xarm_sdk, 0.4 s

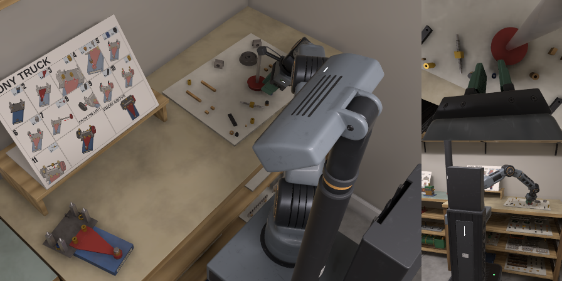R 456 -431 47, 45 26 -85, 50 -87 0, 26. Base. Camera -205 616 1186, 43 -49 -76, -75 -66 0
arm.set_servo_cartesian([456.2, -430.5, 46.6, 179.9, -31.4, 30.0])
arm.set_gripper_position(233)
base.move(0.0, 0.0, 0.0)

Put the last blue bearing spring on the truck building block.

arm.set_servo_cartesian([456.8, -431.2, 36.8, 179.9, -31.4, 30.0])
